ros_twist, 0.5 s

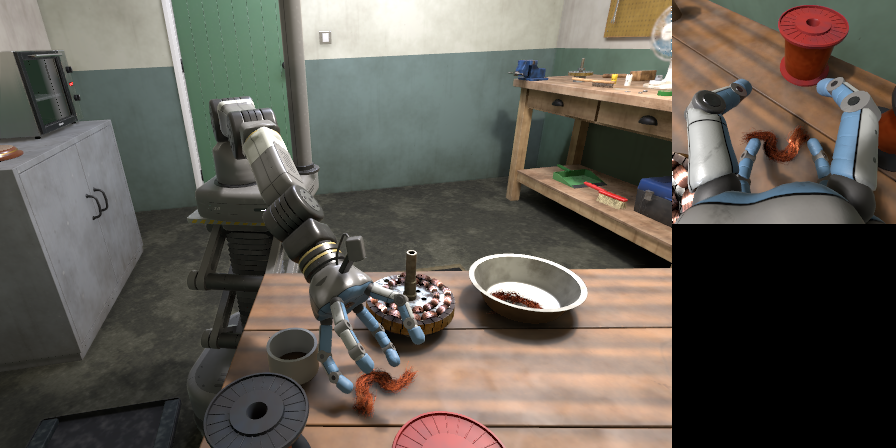R 630 410 62, 61 59 -53, 22 -77 -60, 90, tips 0 -51 123, 52 0 123, 0 52 123, -51 0 123. Camera 1004 438 406, -90 -18 -41, -18 98 -4

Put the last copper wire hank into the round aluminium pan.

twist: {linear: {x: -0.008, y: -0.004, z: -0.021}, angular: {x: -0.03, y: 0.03, z: -0.08}}
gripper: {position: 0.087}
thumb: {thumb_x: 0.000, thumb_y: -0.006, thumb_z: 0.000}
index: {index_x: 0.009, index_y: 0.000, index_z: 0.000}
middle: {middle_x: 0.000, middle_y: 0.008, middle_z: 0.000}
ring: {ring_x: -0.012, ring_y: 0.000, ring_z: 0.000}
